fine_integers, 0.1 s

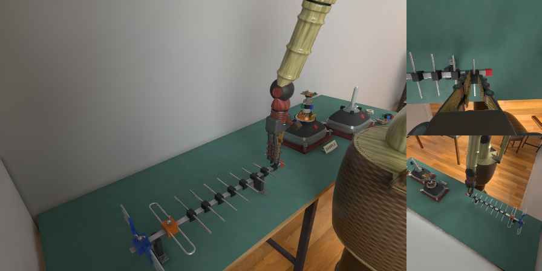R 422 116 887, 0 0 -100, 6 -100 0, 19. Base. Camera -126 794 1432, 75 -47 -47, -55 -83 -5
42174,11561,88737,31383,1009,43,1878,0,0,0

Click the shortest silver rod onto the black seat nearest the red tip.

42347,11545,88391,31381,1021,30,901,2,-1,-2
